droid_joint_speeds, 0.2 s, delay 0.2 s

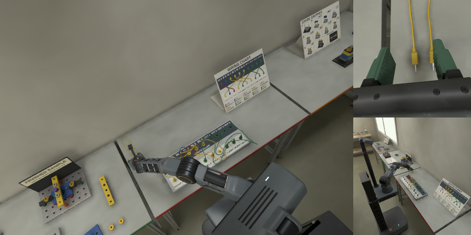R joints -36 71 54 -55 24 -106, 682 366 69, 70 8 -71, 12 -99 1, 60. Torso joints 581. Base. Camera -36 319 1287, 55 -22 -81, -54 -83 -13

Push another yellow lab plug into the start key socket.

[-0.01, 0.21, -0.23, 0.00, 0.08, 0.06, 0.78, 0.000, 0.000, 0.000, 0.00]
